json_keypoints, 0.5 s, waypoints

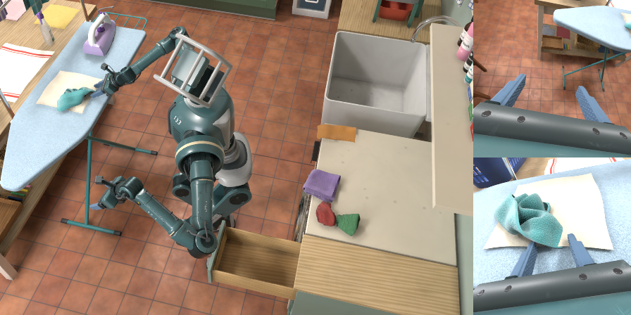R 520 -419 896, 84 -15 -52, -17 -99 0, 54. L 417 301 1049, 64 -36 -67, -50 -87 0, 90. Base. Camera 48 1270 2458, -8 -61 -79, -99 12 0
{"right": {"points": [419.1, -401.7, 958.3, 526.2, -382.9, 895.4, 513.5, -456.1, 895.8]}, "left": {"points": [339.3, 344.5, 1129.3, 389.3, 253.1, 1048.4, 443.7, 348.4, 1048.8]}, "base": [0.0, 0.0, 0.000]}

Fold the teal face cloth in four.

{"right": {"points": [434.4, -404.4, 956.5, 541.5, -385.6, 893.7, 528.9, -458.8, 894.1]}, "left": {"points": [339.3, 344.5, 1129.4, 389.3, 253.2, 1048.5, 443.7, 348.4, 1048.9]}}
